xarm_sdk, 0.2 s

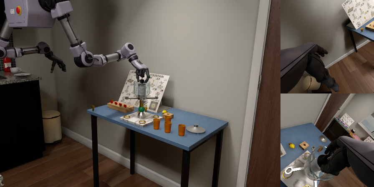R 494 -432 274, -1 0 -100, 17 -99 0, 38, tips 15 20 124, 23 73 125, 5 73 125, -11 40 62, -27 38 56. L 346 344 269, 0 0 -100, -100 0 0, 96, tips 15 12 123, 26 -105 124, 5 -106 125, -16 -106 122, -40 -102 103. Base. Camera -673 -1414 562, 74 63 -24, 65 -76 1
right.set_servo_cartesian([493.6, -432.1, 273.7, -179.7, 0.5, 9.8])
right.set_gripper_position(336)
right.move_thumb(14.6, 20.1, 124.3)
right.move_index(22.8, 73.1, 125.3)
right.move_middle(5.0, 72.9, 124.7)
right.move_ring(-11.4, 39.9, 61.6)
right.move_little(-27.2, 37.9, 55.6)
left.set_servo_cartesian([345.8, 343.7, 269.5, 180.0, 0.0, -90.0])
left.set_gripper_position(850)
left.move_thumb(15.0, 12.0, 123.1)
left.move_index(25.9, -105.4, 124.4)
left.move_middle(5.0, -106.2, 125.3)
left.move_ring(-16.1, -106.3, 121.7)
left.move_little(-39.7, -102.0, 103.2)
base.move(0.0, 0.0, 0.0)

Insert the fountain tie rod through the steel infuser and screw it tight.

right.set_servo_cartesian([493.8, -432.5, 273.3, -179.6, 0.1, 37.4])
right.set_gripper_position(314)
right.move_thumb(15.2, 21.2, 124.3)
right.move_index(22.8, 72.4, 125.5)
right.move_middle(5.0, 71.9, 124.9)
right.move_ring(-11.5, 40.0, 65.2)
right.move_little(-27.3, 37.7, 58.5)
left.set_servo_cartesian([345.8, 343.8, 269.5, 180.0, 0.0, -90.0])
base.move(0.1, -0.2, 0.0)
